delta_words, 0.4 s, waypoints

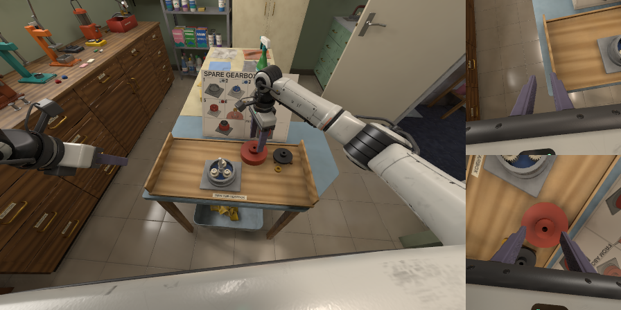R 97 473 435, -1 100 -1, -26 0 97, 72. L -352 384 275, 6 87 50, 99 0 -12, 30. Base. Head -5 52. Camera 573, 0 79 61, 100 0 0

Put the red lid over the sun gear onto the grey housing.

R left 2 down 42 away 3 tipaway 1 L right 1 B500500500
